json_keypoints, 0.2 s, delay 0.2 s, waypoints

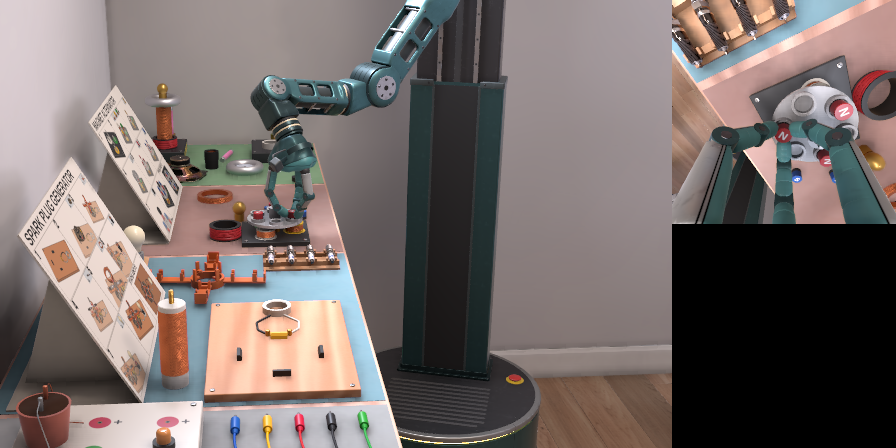R 474 -270 862, 0 0 -100, -56 -83 0, 15, tips 0 -17 151, 14 8 151, -12 7 151. Base. Camera 2322 259 1470, -92 -22 -31, -23 97 1
{"arm": {"points": [473.3, -269.7, 981.9, 483.5, -255.6, 861.9, 463.9, -284.4, 861.9], "thumb": [0.0, -17.0, 151.4], "index": [13.6, 7.9, 151.4], "middle": [-12.4, 7.2, 150.7]}, "base": [0.0, 0.0, 0.000]}

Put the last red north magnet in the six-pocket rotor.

{"arm": {"points": [473.6, -269.8, 982.2, 483.5, -256.3, 862.2, 464.6, -283.9, 862.2], "thumb": [0.0, -18.1, 151.4], "index": [14.7, 7.9, 151.4], "middle": [-13.5, 7.2, 150.8]}}
